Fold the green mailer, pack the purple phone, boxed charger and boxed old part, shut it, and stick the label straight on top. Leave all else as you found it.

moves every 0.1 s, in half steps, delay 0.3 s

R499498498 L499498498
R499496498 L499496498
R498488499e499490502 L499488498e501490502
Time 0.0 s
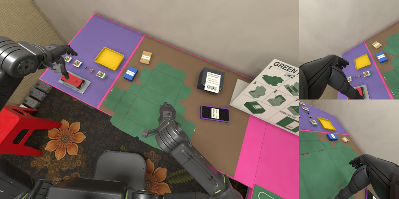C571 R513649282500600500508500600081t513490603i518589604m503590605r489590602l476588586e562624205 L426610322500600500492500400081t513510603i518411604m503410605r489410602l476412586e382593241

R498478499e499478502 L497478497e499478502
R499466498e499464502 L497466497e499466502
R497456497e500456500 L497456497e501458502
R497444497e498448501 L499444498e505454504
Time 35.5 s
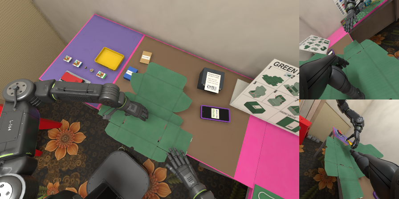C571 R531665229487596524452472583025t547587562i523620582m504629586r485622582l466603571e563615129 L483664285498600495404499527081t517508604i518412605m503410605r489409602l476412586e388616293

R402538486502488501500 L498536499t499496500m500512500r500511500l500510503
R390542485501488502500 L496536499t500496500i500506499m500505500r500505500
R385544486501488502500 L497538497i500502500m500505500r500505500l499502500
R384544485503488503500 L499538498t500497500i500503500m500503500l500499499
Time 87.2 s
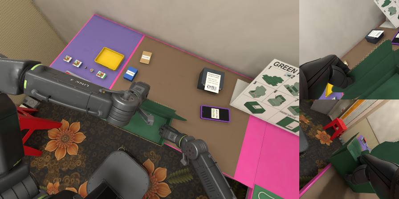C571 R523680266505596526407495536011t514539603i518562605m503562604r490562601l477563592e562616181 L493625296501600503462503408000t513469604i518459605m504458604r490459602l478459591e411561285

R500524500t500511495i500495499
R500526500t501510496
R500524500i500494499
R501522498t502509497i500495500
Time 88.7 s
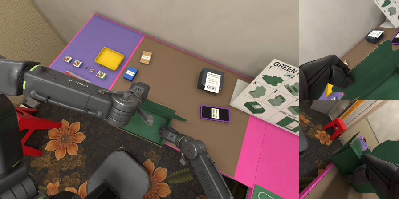C571 R523683266504596527407494536013t511538603i517564605m503564605r489563602l477563592e561619181 L493625296501600503462503408000t513469604i518459605m504458604r490459602l478459591e411561285

R501526498
R501528498
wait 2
R501530498
hold
R501532498
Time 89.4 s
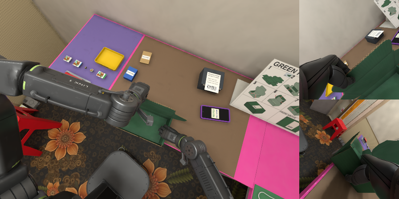C571 R523683266504596527407494536013t511538603i517564605m503564605r489563602l477563592e561620181 L493625296501600503462503408000t513469604i518459605m504458604r490459602l478459591e411561285

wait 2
R501522498t504518491i500490498m501495499r501497499l500499500e498498506
R501514498t505525486i500486497m501493498r501496499
R498508499
R498502499t505525486i500485497
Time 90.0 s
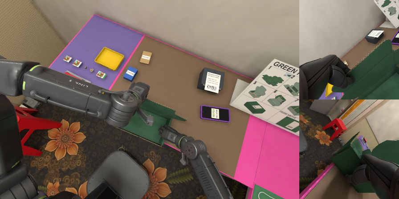C571 R523683266503596527407493536013t511538603i517564605m503564605r489563602l477563592e561620181 L493625296501600503462503408000t513469604i518459605m504458604r490459602l478459591e411561285

R498498499501500498500
R498494499502500501500l500499500
R496494499503498503500i499487497
R496492499503498505500r500497500l500499500
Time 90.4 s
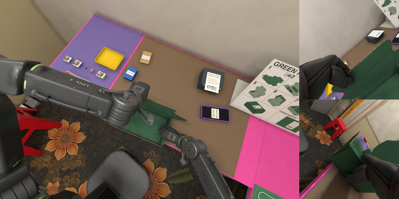C571 R523683266504596526407494536011t512539603i518563605m504563605r490563602l477562592e561618181 L493625296501600502462503408000t513469604i518459605m504458604r490459602l478459591e411561285

R497492497503498505500t504524485r500497500l500499500
R499492498503498505500t504525485
Rm500496499r500496499
hold
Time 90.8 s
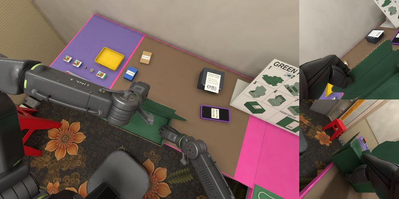C571 R523682266503596527407493536009t512540603i517561605m504561604r490561602l477561592e561619180 L493625296501600502462503408000t513469604i518459605m504458604r490459602l478459591e411561285

Ri500490498
hold
hold
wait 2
R496498499502500501500t501514494i500495499m500498500r500499500
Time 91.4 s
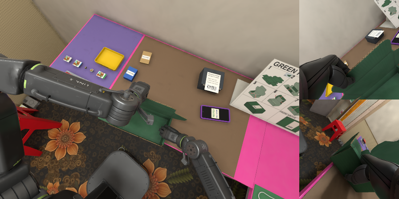C571 R523682266501596527407491535008t513539603i518560605m504561604r490560602l477561592e561619180 L493625296501600502462503408000t513469604i518459605m504458604r490459602l478459591e411561285

R494498498501502498500t499500500i499500500m500500501r500501500
R494500500t500499500i500501500m500501500l500501500
R494500498501502498500t500499500i500502500m500502500r500502500l500502500
R496502499501500498500t500500499i500503500m500503499r500503500l500503500
Rt500499499i500503500m500504500r500503500l500504500
Ri500501500m500502500r500501500l500502500
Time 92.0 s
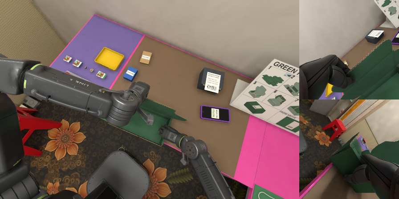C571 R523682266502596527407492536011t513537604i518561605m504561605r490561602l477561592e561619180 L493625296501600502462503408000t513469604i518459605m504458604r490458602l478459591e411561285

Rt500497500i500497500m499498501r500497500l500498500
Rt500496501i500495500m499496501r500495500l500496500
Rl500496500
Rt500497500i500496500m500495500r500495500l500496500
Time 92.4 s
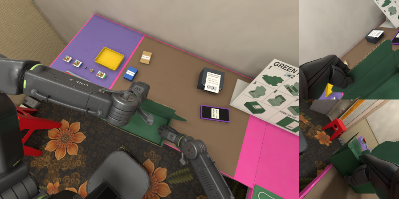C571 R522682267503596527407493536018t512534604i518564605m504565604r490564602l477565592e561618181 L493625296501600502462503408000t513469604i518459605m504458604r490459602l478459591e411561285

Rt500498500i500496500m500495500r500495500l500496500
Ri500498500m500495500l500495500
Rt500498500i500501500m500495500r500501500l500495500
Rt501502499i500498499m500499499r500499500
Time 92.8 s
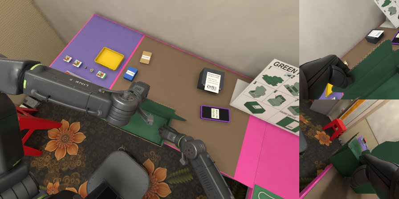C571 R522682267503596527407493536017t512530604i518559605m503560605r490559602l477560592e561618181 L493625296501600502462503408000t513469604i518459605m504458604r490459602l478459591e411561285

R501500498t502512496i500493498m501497498r500498499l500499500
Rt503522491i499487497m501494498r500497499l500498499
Rt503525487i499484495m501492497r500496499
Rl500497499
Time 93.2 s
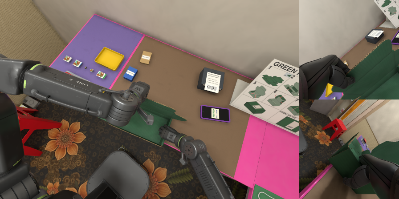C571 R522682267503596527407493536016t512529604i518558605m503557606r490557602l477556592e561618181 L493625296501600502462503408000t513469604i518459605m504458604r490459602l478459591e411561285

Rm500494498r500497499l500498500
Rt503520489
hold
R498496499m500494498l500497500
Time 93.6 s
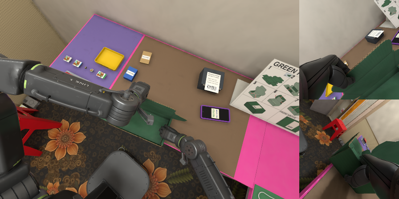C571 R522682266503596527407493536004t513537602i517553604m504554604r490555602l477555591e561619181 L493625296501600502462503408000t513469604i518459605m504458604r490459602l478459591e411561285

R498496499501500502500
R498496499501500504500
hold
R498496499501500502500m500495498l501497499
R498496499501500502500
Lt504485495
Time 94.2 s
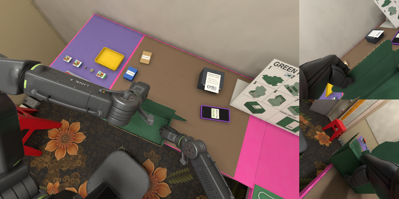C571 R522682267502596527407492536004t513536602i517553604m504553604r490554601l477554592e561619180 L493625296501600502462503408000t513469604i518459605m504458604r490458602l478459591e411561285

hold
hold
hold
R499496498502500501500
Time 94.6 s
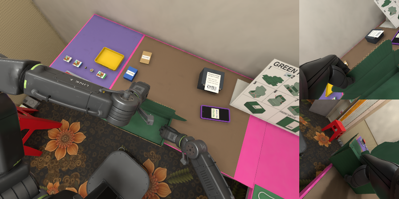C571 R522682267501596527407491535004t513536602i517553604m504553604r490554601l477554592e561620180 L493625296501600502462503408000t513469604i518459605m504458604r490458602l478459591e411561285

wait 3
R499502498500502500500t501517492i500490497m500496498l501498500
R499504496t501514494i500492498m500497499r500499500
R501508496499502498500t501512495i500493498
R501510496t501510496m500498499
R501512496t501509496i500494498
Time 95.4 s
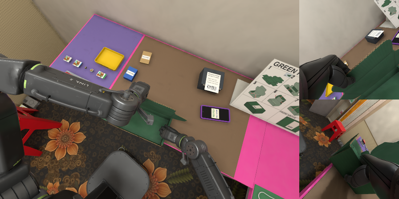C571 R522682267500596528407490535004t513536602i517553604m504553604r490554601l477554592e561620180 L493625296501600502462503408000t513469604i518459605m504458604r490458602l478459591e411561285

R503516497t501508497
R503518497t501507497
R503518497
R503518497t501506498l500498499
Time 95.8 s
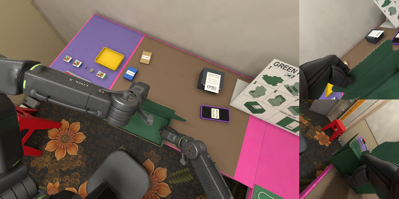C571 R522683266502596527407491535005t513536602i517553605m503554604r490554601l477554592e561620180 L493625296501600502462503408000t514469604i518459605m504458604r490458602l478459591e411561285

Ri500494499m500498500r500499500
Rt502508497l500499500 Lt502484494l501501499
hold
hold
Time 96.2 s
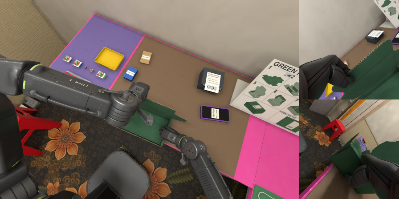C571 R522683266501596528407491536005t512536602i518554605m503554604r489555602l477554592e561620180 L493625296501600503462503408000t514469604i518459605m504458604r490458602l478459591e411561285

R504508495499502496500t501506498i500495498r500499500l500499500 L500500500t502488496i500503499m500501500r500502499
R506500495498502491500t500502500i500498500m500499500 L500496500t501496499i500501500r500501500l500500501
R503494497498502493500t500499500i500501500m500501500r500501500l500501500 Lt500501500i500499500m500499500r500499500l500499500
R501490498t500498500l500501500e502478507 L501494498t500501500r500499500l500499500
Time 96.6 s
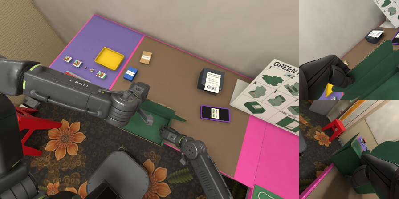C571 R522683266501596527407491536005t512537602i518554605m503555605r489555602l477555592e561621180 L493625296501600503462503408000t513469604i518459605m504458604r490458602l478459591e411561285

R499486498t500497500i500501500m500501500r500502500l500502500e501484502 L499492498t500502500i500498501m500498500r500498500l500498500
R494480498t500497500i500502500m500502500r500502500l500502500 L499486498t500502500i500498501m500497500r500497500l499497500
R494470498t500492501i500505500m500506500r500506500l500506500 L497478497t500505500i500493500m500493500r500494500l500495500
R494456500t500485502i500508500m500508500r500508500l500508500 L499468498t500510500i499486499m500490500r501490500l499489500
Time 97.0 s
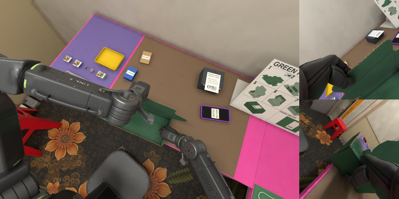C571 R523683266505597526407495537008t512536602i518556605m503556605r489556602l477557592e562618181 L493625296501600502462502408002t513471605i518457605m504457605r490457602l479458591e411561285

R496436501t500485502i500505500m500506500r500505500 L497454497m500489501r500486500l499488501
R496422501500502500500m500502500 L494446500500502500500t499504500i500490500m500491501r500490500l498487501e484480483
R496420501497508503500t501494500e507456498 L477454506502510499500r499494500l499492500e462486487
R494430500496514507500e505458497 L459468513503520497500l500495500e438504497
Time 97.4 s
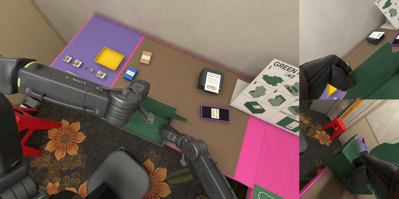C571 R522676266505596526407495537025t512525604i518562606m503563605r489563602l477564592e562615180 L493620296501600502462503408017t513478605i517448606m503448604r490449602l478450591e410560285

R496452501492524512500 L440486520506528495500
R498474501491532516500t500499500 L430500526506532495500
R498488499491538518500 L426508526506534495500
R498492499491540518500 L426510526506536495500
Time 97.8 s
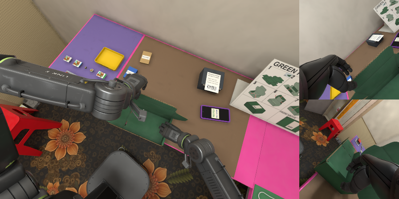C571 R522664266504597525409494541034t513517604i518563605m503564605r489564602l477565592e563607179 L490613297502600503457504410026t512480605i518441606m503442605r489441603l477440592e403558282

R500492500490540520500 L426508526506536495500
R501492498490538520500 L426508526506536495500e401600496
R501494498490538520500 L424508526506534495500e410602488
R501494498491540518500 L423510528507534496500e417596478
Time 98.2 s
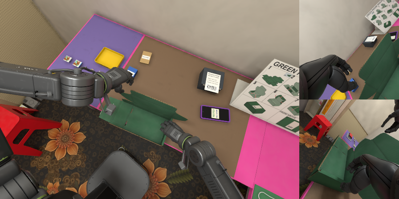C571 R521660267498598518424487563035t513516604i518563605m503564605r489564602l477565592e564604177 L476614303507600506436509424026t512480605i518441606m503441605r489441603l477439592e383568284

R499494498491540518500 L425512528507536496500e428580469
R501492498491540518500e498466501 L432518528506536493500
R501492498490538520500 L442526529504536493500
R501492498490538520500 L451536532504536493500
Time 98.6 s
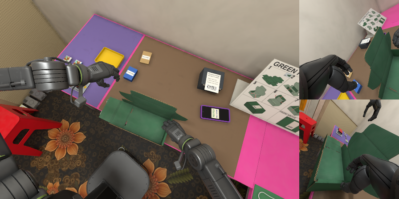C571 R521659267490599513444484581035t513516604i518563605m503564605r489564602l477565592e565601176 L462615308512599508421514440026t512480605i518441606m503441605r489441603l477439592e366586282

R501492498490540520500 L463548535505536491500
R501492498491540518500 L469558535503534488500
R501492498491540518500 L473562536503534488500
R501492498490540520500 L475564536503534488500
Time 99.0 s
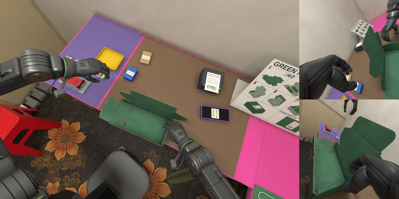C571 R521658267480598510467484593035t513516604i518563605m503564605r489564602l477565592e564595176 L452621314519598507410520460026t512480605i518441606m503441605r489441603l477439592e356599276

R501494498490540520500 L477564537503536488500
R501494496490540520500 L477564537503534488500
R501494496490540520500 L479560536505532489500
R501494496491538518500 L480558534505530489500
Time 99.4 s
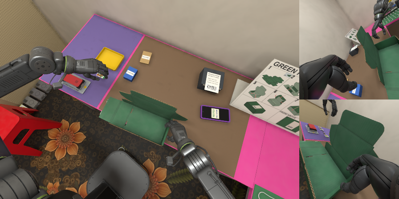C571 R521656267471595510494488599035t513516604i518563605m503564605r489564602l477565592e564591175 L447633321528596503406528481026t512480605i518441606m503441605r489441603l477439592e353604273

R499494496491534516500e504512499 L482548528505528491500e530492527
R501494496494528515500 L485538523502522492500e528496527
R501496498495522511500 L492528514502516494500e523500521
R501496498496514507500 L496518507501510496500
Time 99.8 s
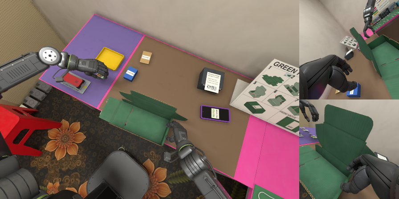C571 R521655267463592512519495598035t513516604i518563605m503564605r489564602l477565592e565594174 L443644328535594499406535501026t512480605i518441606m503441605r489441603l477439592e356602276

L498508501
R499498496
hold
hold
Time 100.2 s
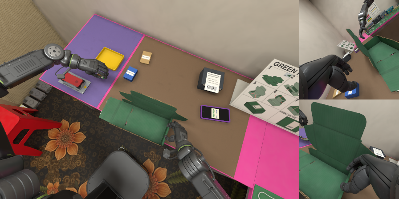C571 R520655267459590514532500595035t513516604i518563605m503564605r489564602l477565592e565595173 L442649331538592496408538510026t512480605i518441606m503441605r489441603l477439592e360602280

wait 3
L501498496
R501500496
L503498497
hold
L501498496
hold
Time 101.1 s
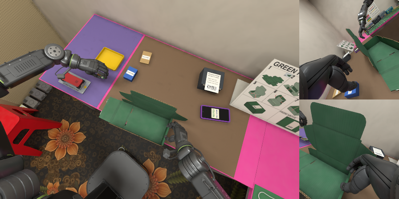C571 R520655267459590514532500595035t513516604i518563605m503564605r489564602l477565592e565595173 L442649331538593496408538511026t512480605i518441606m503441605r489441603l477439592e361602280

hold
B499498504
B496494517
B492488534
B488482549
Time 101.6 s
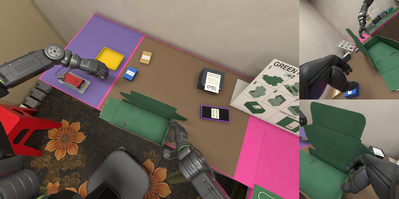C571 R521655267458590514532500595035t513516604i518563605m503564605r489564602l477565592e565595173 L442649331538593496408538511026t512480605i518441606m503441605r489441603l477439592e361602280

B486478559
B485478562
B486479557
B489483547
